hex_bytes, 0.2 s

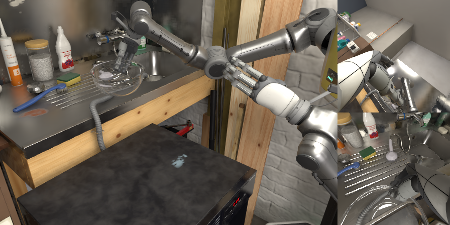R -206 373 1082, -39 83 -39, -9 39 92, 0, tips 17 41 134, 25 54 135, 7 58 135, -11 60 132. L 206 248 699, -37 -17 91, 81 42 41, 104, tips 9 10 133, 25 -112 135, 7 -113 135, -11 -113 131. Camera 628, 0 47 88, 100 0 0

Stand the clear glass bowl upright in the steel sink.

7FAA2D6F07B8854892FFF800800800800800800800800800800800800800802806800800800000800800800800800800800800800800800800
